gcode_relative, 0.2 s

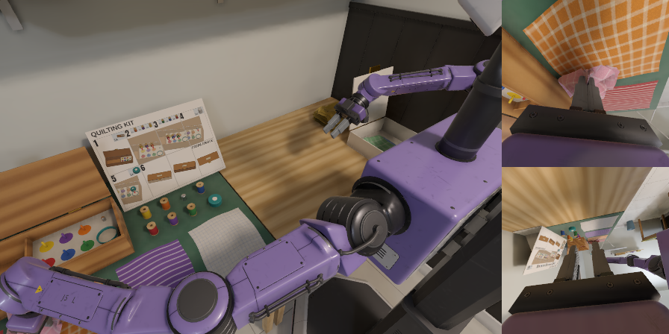R 415 -82 214, 0 82 -57, -100 0 0, 26. L 352 849 83, 21 30 -93, -83 55 -1, 3. Base. Camera -65 541 717, 64 -38 -67, -53 -85 -2

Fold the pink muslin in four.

T2 G91 G1 X-0.7 Y-0.5 Z0.2 A0.3 B0.2 C-0.1 S3.7
